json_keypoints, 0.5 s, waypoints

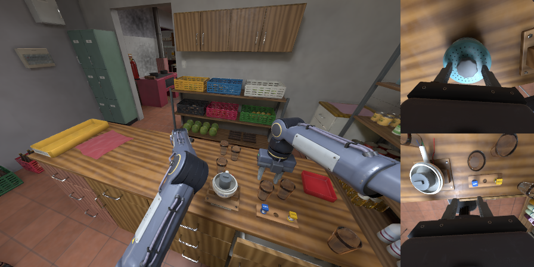R 439 -203 236, 0 0 -100, -17 -99 0, 47. L 594 184 77, 0 0 -100, -54 -84 0, 70. Base. Camera 62 11 665, 83 11 -54, 13 -99 0
{"right": {"points": [438.9, -203.3, 355.9, 444.8, -170.0, 236.0, 433.3, -236.2, 235.9]}, "left": {"points": [594.7, 183.9, 197.3, 569.9, 146.3, 77.3, 618.9, 222.0, 77.3]}, "base": [0.0, 0.0, 0.000]}

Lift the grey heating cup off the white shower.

{"right": {"points": [439.0, -203.6, 355.8, 444.9, -170.2, 235.9, 433.4, -236.5, 235.8]}, "left": {"points": [594.7, 184.0, 197.4, 580.8, 163.1, 77.4, 608.1, 205.2, 77.5]}, "base": [0.0, 0.1, 0.000]}
